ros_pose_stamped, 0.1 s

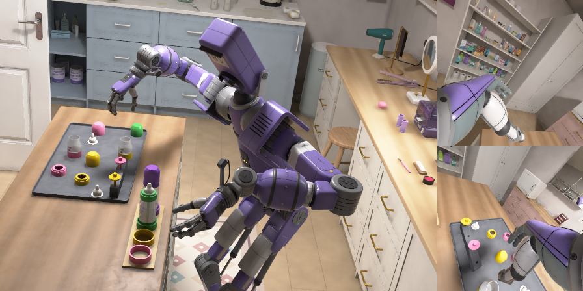R 370 -362 240, 1 1 -100, 100 9 1, 63, tips 14 8 124, 24 85 125, 6 86 126, -10 40 66. L 512 380 257, 81 -41 -42, -45 -90 0, 80, tips 15 1 124, 24 -94 125, 6 -94 125, -10 -41 66. Base. Camera 1128 1507 1155, -48 -75 -46, -86 49 10
right_pose: {position: {x: 0.3697, y: -0.3617, z: 0.2395}, orientation: {x: 0.676, y: 0.737, z: 0.004, w: 0.000}}
right_gripper: {position: 0.0627}
right_thumb: {thumb_x: 0.0144, thumb_y: 0.0077, thumb_z: 0.1243}
right_index: {index_x: 0.0237, index_y: 0.0853, index_z: 0.1249}
right_middle: {middle_x: 0.0058, middle_y: 0.0857, middle_z: 0.1257}
right_ring: {ring_x: -0.0099, ring_y: 0.0402, ring_z: 0.0659}
left_pose: {position: {x: 0.5116, y: 0.3803, z: 0.2573}, orientation: {x: 0.820, y: -0.191, z: 0.525, w: 0.125}}
left_gripper: {position: 0.0804}
left_thumb: {thumb_x: 0.0150, thumb_y: 0.0012, thumb_z: 0.1242}
left_index: {index_x: 0.0238, index_y: -0.0943, index_z: 0.1252}
left_middle: {middle_x: 0.0059, middle_y: -0.0940, middle_z: 0.1249}
left_ring: {ring_x: -0.0098, ring_y: -0.0405, ring_z: 0.0661}
base: {forward: 0.0000, left: 0.0000, turn_left: 0.000}

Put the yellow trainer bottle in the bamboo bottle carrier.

right_pose: {position: {x: 0.3495, y: -0.3913, z: 0.2055}, orientation: {x: 0.695, y: 0.719, z: -0.001, w: -0.001}}
right_thumb: {thumb_x: 0.0145, thumb_y: 0.0071, thumb_z: 0.1245}
right_index: {index_x: 0.0237, index_y: 0.0860, index_z: 0.1250}
right_middle: {middle_x: 0.0058, middle_y: 0.0856, middle_z: 0.1257}
right_ring: {ring_x: -0.0099, ring_y: 0.0402, ring_z: 0.0660}
left_pose: {position: {x: 0.5118, y: 0.3806, z: 0.2574}, orientation: {x: 0.820, y: -0.191, z: 0.525, w: 0.125}}
left_thumb: {thumb_x: 0.0150, thumb_y: 0.0010, thumb_z: 0.1242}
left_index: {index_x: 0.0241, index_y: -0.0946, index_z: 0.1259}
left_middle: {middle_x: 0.0063, middle_y: -0.0945, middle_z: 0.1253}
left_ring: {ring_x: -0.0098, ring_y: -0.0405, ring_z: 0.0658}
base: {forward: 0.0000, left: 0.0002, turn_left: 0.000}
